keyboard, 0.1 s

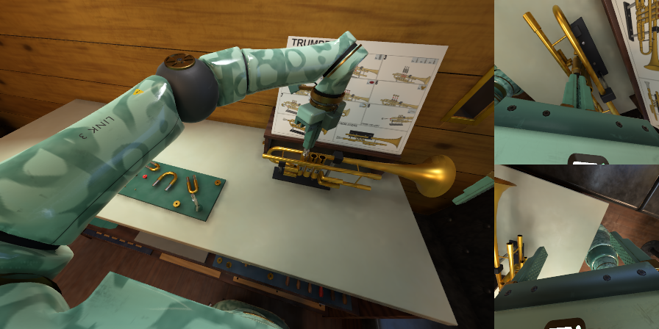R 423 283 109, 0 100 -1, 26 -1 -97, 110. L 175 321 368, -1 100 -1, 87 1 50, 3. Base. Head 15 48. Camera 523, 0 74 67, 100 0 0

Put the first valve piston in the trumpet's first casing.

L> f6 s1 x3
